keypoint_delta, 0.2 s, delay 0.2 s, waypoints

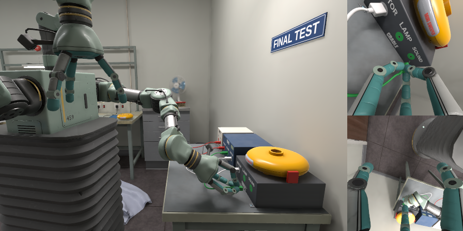R -197 35 400, 0 100 0, 19 0 98, 142, tips 0 -82 147, 71 41 147, -71 41 147. L 194 334 539, 84 54 -3, 54 -84 -2, 3, tips 0 5 144, 11 -4 145, -12 -3 146. Base. Camera 386, 0 18 98, 100 1 0

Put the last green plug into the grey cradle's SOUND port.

R500500500500500500500500500 L504501494506489517494507515t500487492i472510480m529509480 B500500500
